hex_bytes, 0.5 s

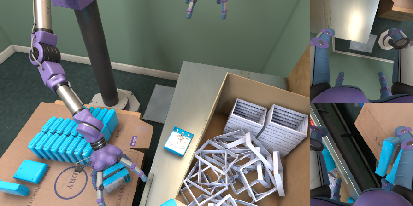R -158 855 280, 37 75 -55, 29 47 83, 195, tips 0 -124 170, 124 0 170, 0 124 170, -124 0 170. L 233 444 967, 0 100 0, -75 0 -66, 195, tips 0 110 179, 110 0 179, 0 -110 179, -110 0 179. Camera 1615, -1 77 64, 100 1 0

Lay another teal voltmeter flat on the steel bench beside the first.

80980F83F800800800000800800800800800800800800800800800800801800800800800800000800800800800800800800800800800800800
